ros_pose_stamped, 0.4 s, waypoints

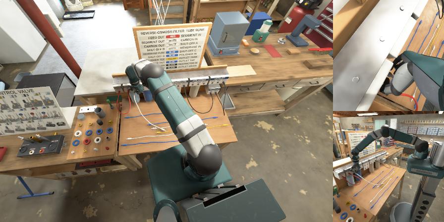R 706 192 202, 28 57 -77, -25 -73 -64, 16, tips 15 25 106, 17 68 108, 7 44 66. Base. Head -18 58. Camera 5 152 980, 50 -16 -85, -31 -95 0
pose: {position: {x: 0.7058, y: 0.1917, z: 0.2018}, orientation: {x: -0.925, y: 0.167, z: -0.093, w: 0.327}}
gripper: {position: 0.0156}
thumb: {thumb_x: 0.0155, thumb_y: 0.0252, thumb_z: 0.1061}
index: {index_x: 0.0173, index_y: 0.0677, index_z: 0.1078}
middle: {middle_x: 0.0067, middle_y: 0.0439, middle_z: 0.0657}
base: {forward: 0.0000, left: 0.0000, turn_left: 0.000}
head: {pan: -0.314, tilt: 1.017}

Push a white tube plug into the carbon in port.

pose: {position: {x: 0.6284, y: 0.1709, z: 0.2366}, orientation: {x: -0.933, y: 0.069, z: -0.098, w: 0.341}}
gripper: {position: 0.0195}
thumb: {thumb_x: 0.0169, thumb_y: 0.0230, thumb_z: 0.1057}
index: {index_x: 0.0163, index_y: 0.0717, index_z: 0.1078}
middle: {middle_x: 0.0067, middle_y: 0.0434, middle_z: 0.0736}
base: {forward: -0.0003, left: 0.0000, turn_left: 0.000}
head: {pan: -0.315, tilt: 1.017}
